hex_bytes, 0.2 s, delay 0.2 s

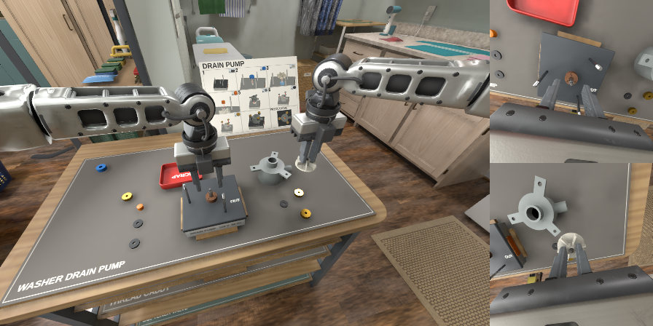R 167 322 382, 0 100 0, 97 0 25, 17. L -90 354 316, 0 100 0, 97 0 25, 42. Base. Camera 466, 0 67 74, 100 0 0

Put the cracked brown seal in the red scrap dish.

800800800800800800E417FD7FF8098008008009E8800800800
